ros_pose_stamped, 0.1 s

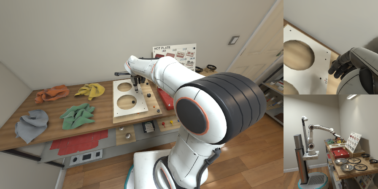R 622 134 116, 0 -9 -100, 99 -11 1, 85, tips 22 13 177, 30 120 178, 6 120 178, -17 121 172, -39 124 155. Base. Head -5 45. Camera 22 150 621, 70 -6 -71, -9 -100 0
pose: {position: {x: 0.6225, y: 0.1339, z: 0.1164}, orientation: {x: 0.745, y: 0.666, z: -0.030, w: 0.034}}
gripper: {position: 0.0851}
thumb: {thumb_x: 0.0215, thumb_y: 0.0135, thumb_z: 0.1767}
index: {index_x: 0.0298, index_y: 0.1199, index_z: 0.1783}
middle: {middle_x: 0.0059, middle_y: 0.1200, middle_z: 0.1777}
ring: {ring_x: -0.0175, ring_y: 0.1215, ring_z: 0.1724}
little: {little_x: -0.0386, little_y: 0.1241, little_z: 0.1552}
base: {forward: 0.0000, left: 0.0000, turn_left: 0.000}
head: {pan: -0.087, tilt: 0.787}

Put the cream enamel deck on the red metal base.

pose: {position: {x: 0.6239, y: 0.1871, z: 0.0964}, orientation: {x: 0.700, y: 0.713, z: -0.028, w: 0.030}}
thumb: {thumb_x: 0.0216, thumb_y: 0.0131, thumb_z: 0.1767}
index: {index_x: 0.0305, index_y: 0.1198, index_z: 0.1782}
middle: {middle_x: 0.0059, middle_y: 0.1197, middle_z: 0.1777}
ring: {ring_x: -0.0175, ring_y: 0.1213, ring_z: 0.1724}
base: {forward: 0.0001, left: 0.0000, turn_left: 0.000}
head: {pan: -0.087, tilt: 0.784}
